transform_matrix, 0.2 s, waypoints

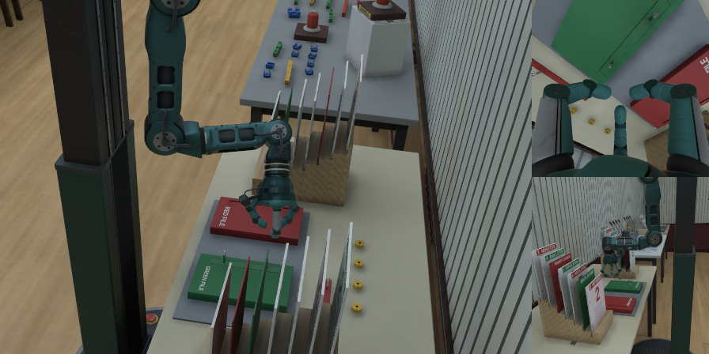R 319 -8 867, 0 -5 -100, -24 97 -5, 30, tips 0 -23 137, 20 12 136, -20 12 137. Base. Camera 445 -1264 1900, -10 82 -57, 99 16 6
matrix: -0.970 -0.241 -0.004 0.319 -0.241 0.969 -0.049 -0.008 0.016 -0.046 -0.999 0.867; gripper: 0.030; thumb: 0.000 -0.023 0.137; index: 0.020 0.012 0.136; middle: -0.020 0.012 0.137
base: 0.000 0.000 0.000

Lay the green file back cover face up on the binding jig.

matrix: -0.910 -0.412 0.037 0.321 -0.414 0.908 -0.070 0.039 -0.005 -0.079 -0.997 0.914; thumb: 0.000 -0.024 0.137; index: 0.020 0.012 0.137; middle: -0.020 0.011 0.137
